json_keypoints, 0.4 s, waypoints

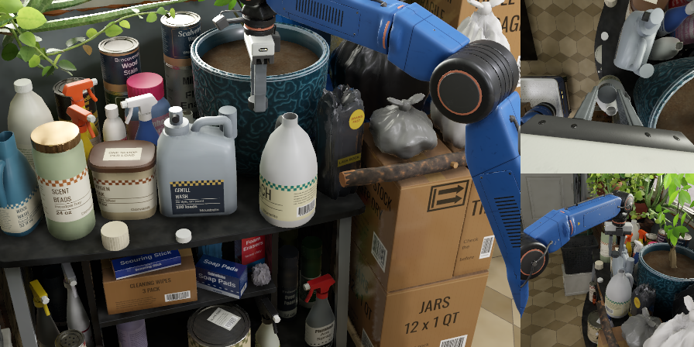R 908 366 341, -1 1 -100, 99 -14 -1, 43. Camera -459 764 1112, 79 -23 -56, -28 -96 0
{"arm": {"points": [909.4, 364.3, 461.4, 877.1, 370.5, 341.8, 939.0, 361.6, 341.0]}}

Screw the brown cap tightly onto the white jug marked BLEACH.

{"arm": {"points": [918.4, 321.6, 460.5, 891.1, 322.6, 340.7, 943.8, 322.6, 340.2]}}
